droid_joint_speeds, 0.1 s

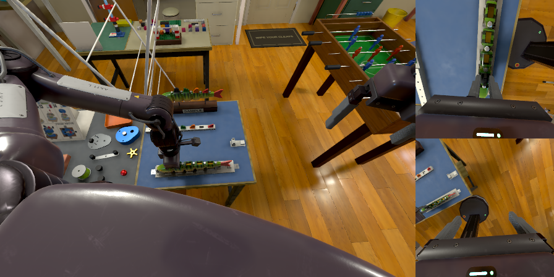R joints -17 139 44 121 -75 47 154, 386 -219 1229, 0 0 -100, 0 -100 0, 110. L joints 89 57 -119 126 -65 -18 -93, 323 216 889, 0 0 -100, -93 -37 0, 18. Torso joints 803. Base. Head 18 59. Camera 120 21 1498, 49 16 -86, 30 -95 0

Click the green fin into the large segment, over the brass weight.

[0.00, 0.00, 0.00, 0.00, 0.00, 0.00, 0.00, 0.00, 0.20, 0.09, 0.12, 0.20, -0.24, 0.17, 0.15, 0.84, 0.000, 0.000, 0.000, 0.00, 0.00, 0.00]
